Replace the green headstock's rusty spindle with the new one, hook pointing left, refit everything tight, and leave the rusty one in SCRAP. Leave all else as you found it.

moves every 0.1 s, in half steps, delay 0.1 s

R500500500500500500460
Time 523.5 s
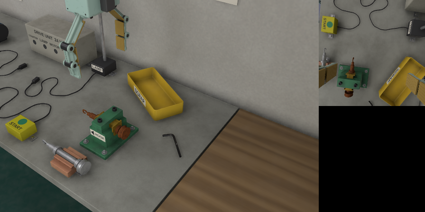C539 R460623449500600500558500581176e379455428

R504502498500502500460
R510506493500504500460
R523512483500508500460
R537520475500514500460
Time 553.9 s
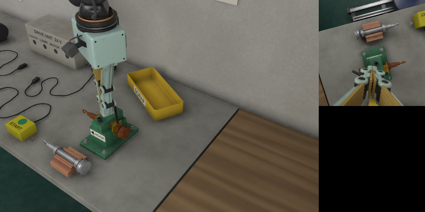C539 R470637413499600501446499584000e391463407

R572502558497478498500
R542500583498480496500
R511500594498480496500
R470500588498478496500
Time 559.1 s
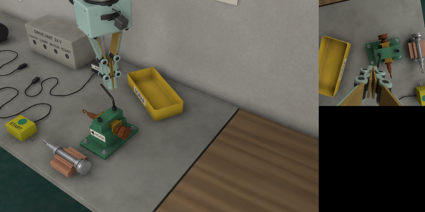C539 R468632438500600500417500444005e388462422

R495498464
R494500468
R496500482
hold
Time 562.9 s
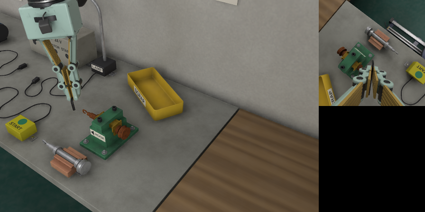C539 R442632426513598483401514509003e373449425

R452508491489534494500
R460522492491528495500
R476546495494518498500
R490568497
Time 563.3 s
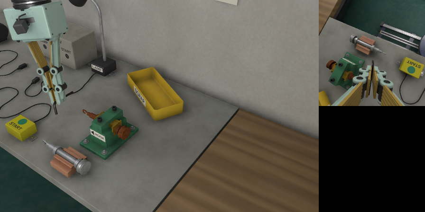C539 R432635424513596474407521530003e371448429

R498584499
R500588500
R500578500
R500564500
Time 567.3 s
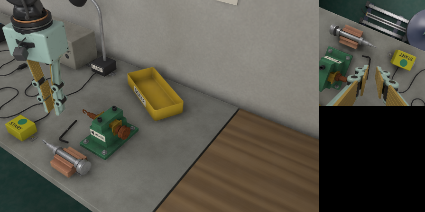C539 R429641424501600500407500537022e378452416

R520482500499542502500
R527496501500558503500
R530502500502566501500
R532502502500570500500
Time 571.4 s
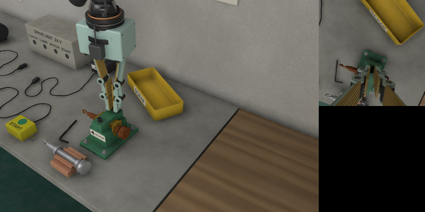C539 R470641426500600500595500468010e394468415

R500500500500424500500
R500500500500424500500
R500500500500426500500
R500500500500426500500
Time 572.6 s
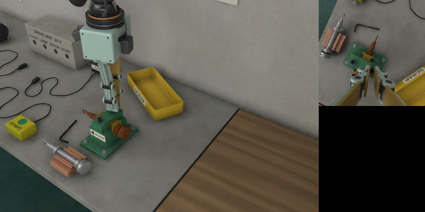C539 R471641426500600500523500597010e394468415

R500500500500488500500
hold
hold
hold
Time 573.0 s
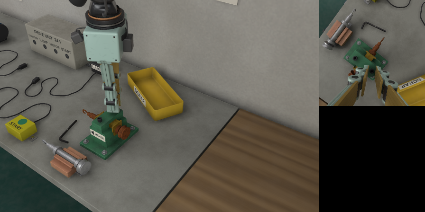C539 R471641426500600500510500600024e394468415

hold
R500492500
R500484500
R500480500
R498482499500502500500
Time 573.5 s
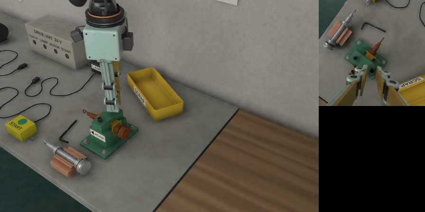C539 R471640426500600500510500599023e393467415

R496488495500510500500
R493494490500522500500
R486500482500540500500
R481502475500556500500
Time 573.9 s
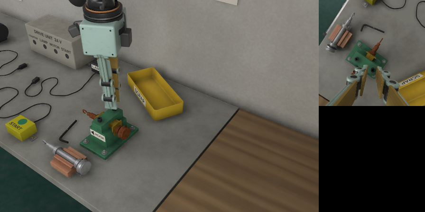C539 R470637425500600500518500598023e391465414

R476500469500566500497
R477500467499568502500
R477500467499566502500
R479500471499562502497
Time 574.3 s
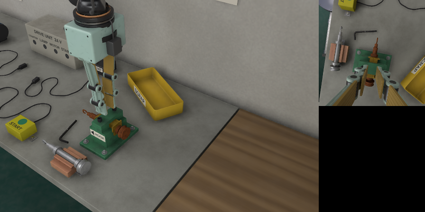C539 R465637419501600500559499580023e389462411

R484506478499548502500
R491512485499530502500
R495518494499514502500
R497518498500504500500
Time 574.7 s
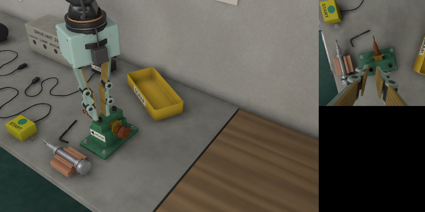C539 R462638414500600500584500554021e389461408

R500512500
R500508500500500500488
hold
hold
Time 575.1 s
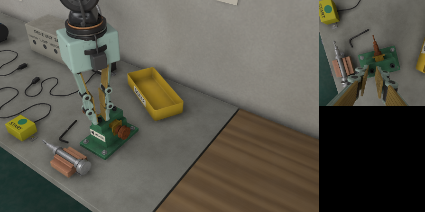C539 R462641413500600500585500552019e390463408

hold
hold
hold
R500500500500470500500
R500500500500440500500
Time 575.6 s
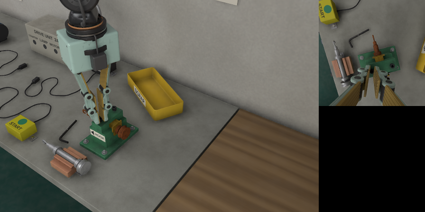C539 R462641414500600500585500552010e390463408

R500500500500426500500
R500500500499426502500
R500500500499426502500
R498500499500428500500
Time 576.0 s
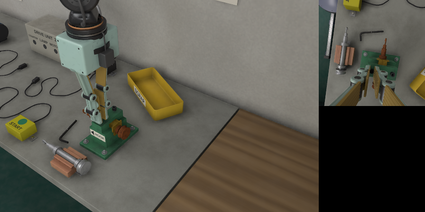C539 R462641414500600500550500586010e390463408

R498500499501428498500
R498500499500428500500
R498500499499428502500
R500500500499428502500
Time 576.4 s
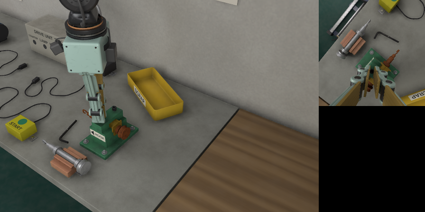C539 R462641413500600500499500600010e390463408

R500500500500426500500
R500500500500426500500
R500500500500428500500
R500500500500432500500
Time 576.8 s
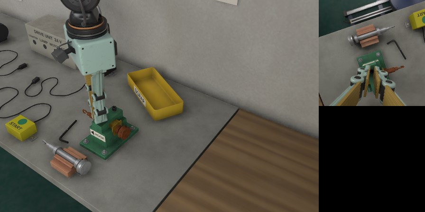C539 R462641414500600500448500585010e390463408

R498500499500450500500
R498500499500470500540
R500500500500488500540
R500500500500498500540
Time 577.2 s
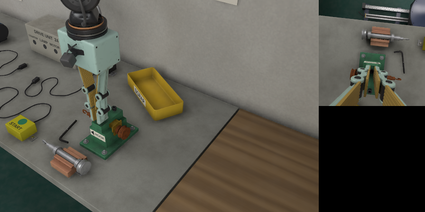C539 R462641414500600500420500559011e390463408

R500500500500500500531
hold
hold
hold
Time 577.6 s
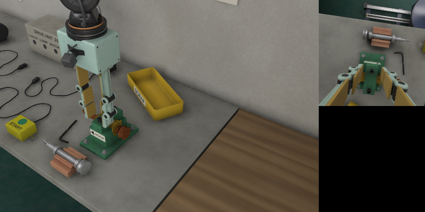C539 R462641413500600500419500558052e390463408

hold
R505504506
R512508514
R517514523
R518518526
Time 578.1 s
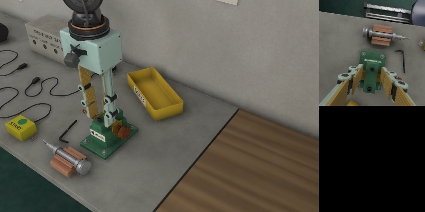C539 R463642415500600500419500558052e391464409

R514516518
R508510509
R503504502
R500504503
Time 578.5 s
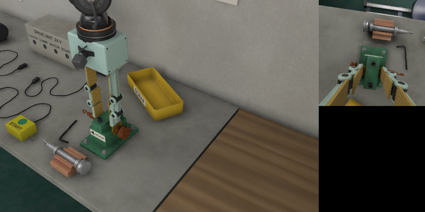C539 R466645419499600500419499558052e394467411

hold
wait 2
R500500500500500500478
hold
hold
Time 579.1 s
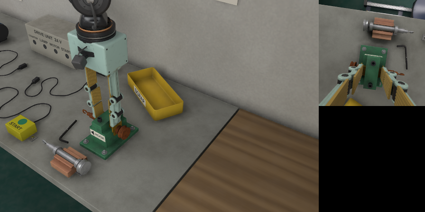C539 R466646419500600500419500558052e394468412

hold
hold
hold
hold
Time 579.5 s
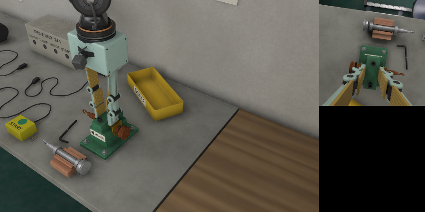C539 R466646419500600500419500558035e394468412

hold
R500496500
R500494500
R500490500
R500486500
R500488500
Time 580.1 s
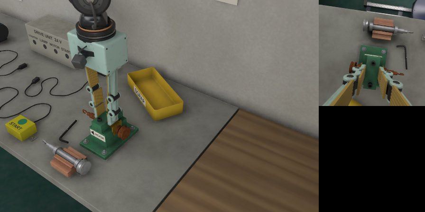C539 R466645419500600500419500558035e394467412

hold
R503494500
hold
R500494500
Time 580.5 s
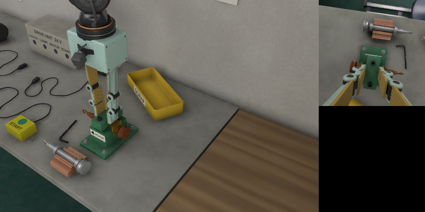C539 R466644419500600500419500558035e393467411

hold
hold
R500490500
R500482500
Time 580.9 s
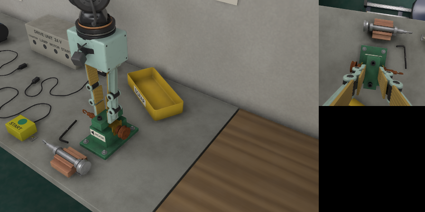C539 R466644419500600500419500558035e393466411

R500474500
R501470498
R506474489
R514480475
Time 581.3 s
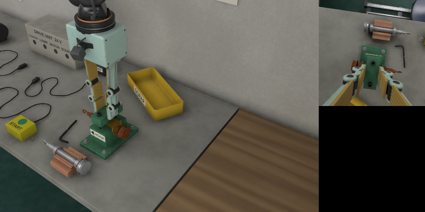C539 R466639419500600500419500558035e391464411

R527490452
R537494432
R545498418
R547500415
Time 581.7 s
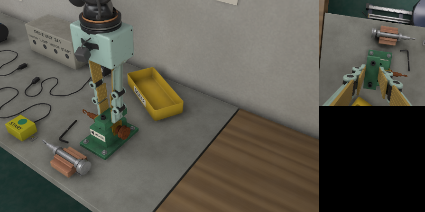C539 R471637410499600500419499558035e392465405

R546508417
R540520425
R531542443
R520560465
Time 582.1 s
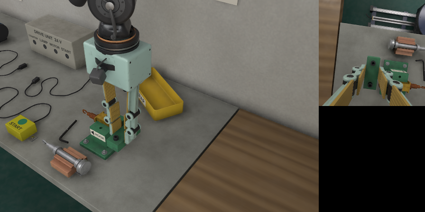C539 R480639393498600501419498558035e398472394

R511574483
R502574497
R499562502
R498548503
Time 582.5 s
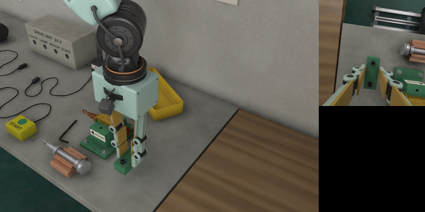C539 R484654387499600501419499558035e405482391

R499524502
R499508502
R499498502
R500502500500500500517
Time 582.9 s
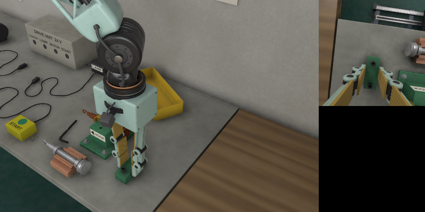C539 R483661388500600500419500558035e408486392

hold
R500500500
hold
hold
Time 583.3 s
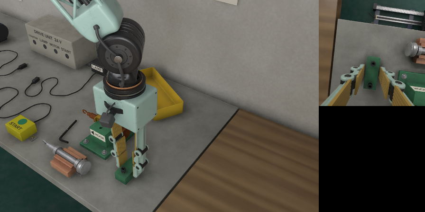C539 R483661388500600500419500558049e408486392

hold
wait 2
R500488500
R500474500
R500454500
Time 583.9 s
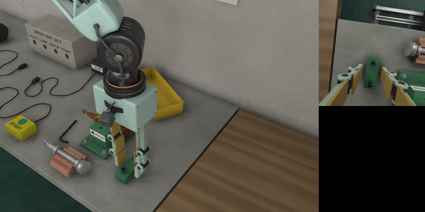C539 R483660388500600500419500558052e408486392

R500440500500500500528
R499430502
R498430503
R493450512
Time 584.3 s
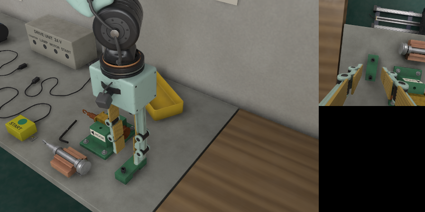C539 R483647388501600500419500558059e403478392

R486468525
R475486549
R465494569
R457500583
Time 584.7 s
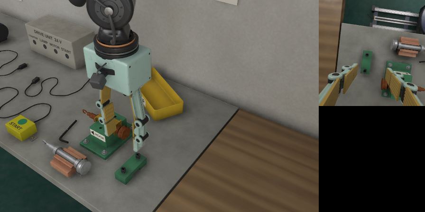C539 R479641395500600500419500558080e398471395

R455500584
R454498583
R459502577
R469510557
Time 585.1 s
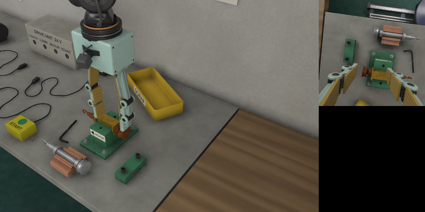C539 R470641413501600499419501558080e393466407

R480518535
R491528515
R498532506
R500522500
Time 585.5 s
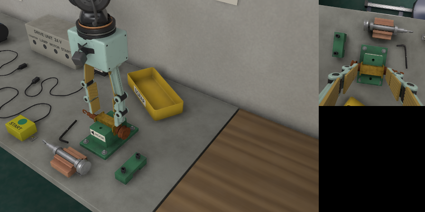C539 R466645420500600499419501558080e393467412

R501510498
R501502498
R500502500
hold
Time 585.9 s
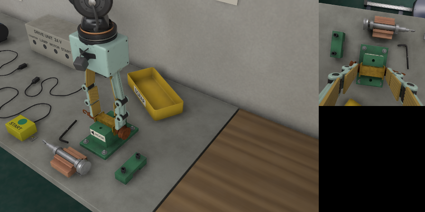C539 R466647419500600500419500558080e395469412

hold
R500500500500500500483
hold
hold
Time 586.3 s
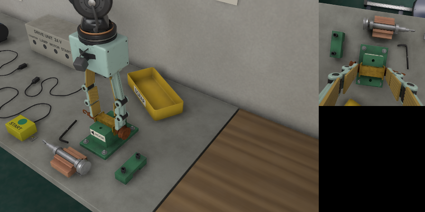C539 R466647420500600500419500558080e395469412

hold
hold
hold
hold
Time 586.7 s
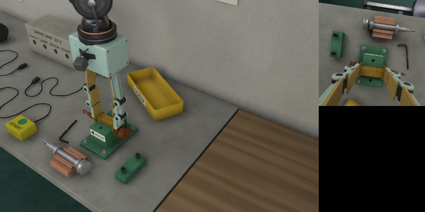C539 R466647420500600500419500558069e395469412

hold
R500492500
R500484500
R500472500
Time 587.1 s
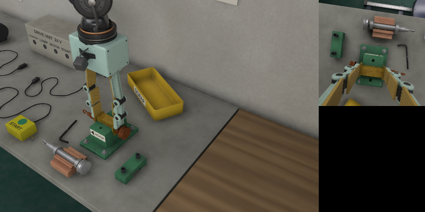C539 R466647420500600500419500558069e395469412

R499466502
R493468512
R486474527
R471486551
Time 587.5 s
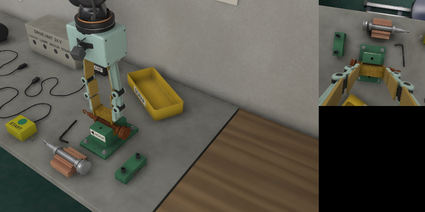C539 R465640421500600500419500558069e392465412

R456494570
R448500584
R449498587
R450498585
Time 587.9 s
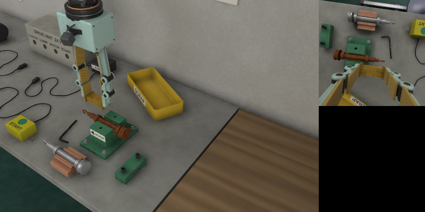C539 R456639436501600499419501558069e387461421

R453502577
R465514559
R478532539
R489558517
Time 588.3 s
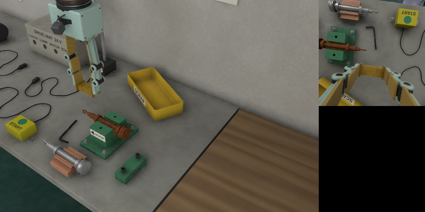C539 R447641451501600499419501558069e382459432

R496578505
R501580498
R501568498
R500540500
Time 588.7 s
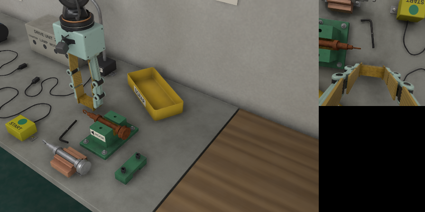C539 R447657452499600500419499558069e390469435

R500516500
R498502499
R500502500500500500512
R500502500
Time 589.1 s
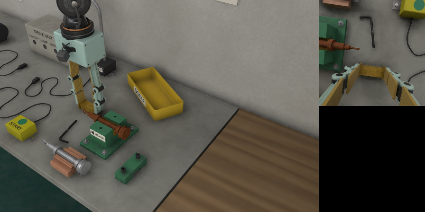C539 R446661452500600500419500558069e393472436

hold
hold
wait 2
R500490500
R500478500
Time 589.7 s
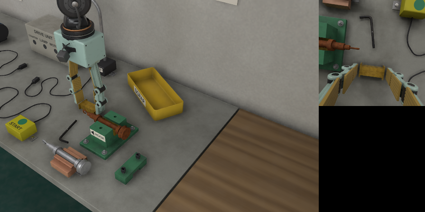C539 R447661452500600500419500558081e393473436

R500456500
R500442500500500500540
R500434500500500500540
R501438498500500500540
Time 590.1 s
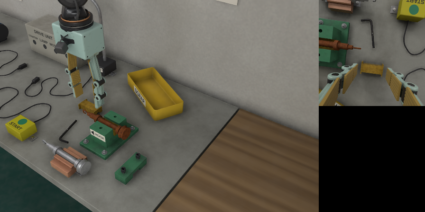C539 R447653452500600500419500558081e389467435

R510452487500500500540
R518468471499500502530
R533486447
R546498427
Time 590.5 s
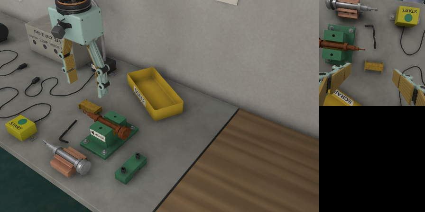C539 R448642449501600500419501558124e384460431

R554502413
R557502410
R555500411
R551502418
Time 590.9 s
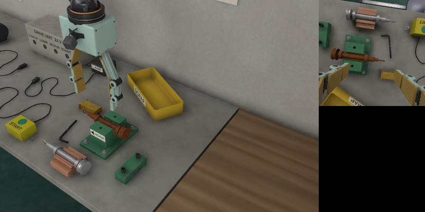C539 R459642432499600501419499558125e389463420

R540512438
R526522459
R512534481
R504536495
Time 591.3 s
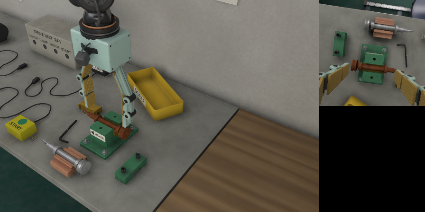C539 R468644419499600501419498558125e395468411

R500526500
R500512500
hold
R499504502
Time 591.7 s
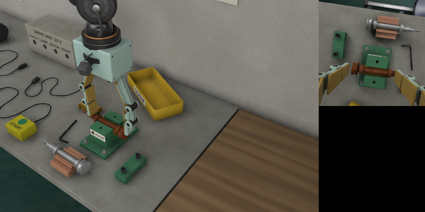C539 R468650418500600500419500558125e397471411

hold
hold
hold
R500500500500500500479
hold
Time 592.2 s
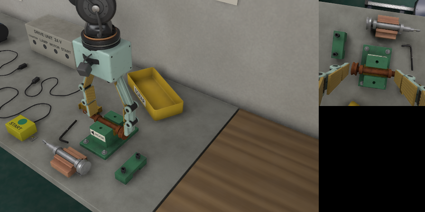C539 R468650418500600500419500558125e397471411

hold
hold
hold
hold
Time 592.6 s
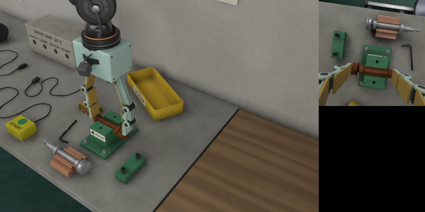C539 R468650418500600500419500558111e397471411

hold
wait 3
R500488500
R500474500
R500452500
